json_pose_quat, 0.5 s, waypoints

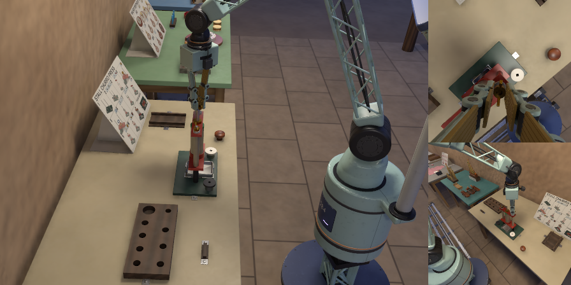R 584 -332 297, 0 0 -100, -91 -42 0, 21. Base. Camera 932 1166 1185, -22 -79 -57, -97 24 4
{"arm": {"position": [0.584, -0.332, 0.297], "rotation": [0.001, -0.842, 0.540, 0.002], "gripper": 0.021}, "base": [0.000, 0.000, 0.000]}

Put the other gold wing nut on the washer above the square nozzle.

{"arm": {"position": [0.584, -0.332, 0.288], "rotation": [0.001, -0.817, 0.576, 0.000], "gripper": 0.000}}
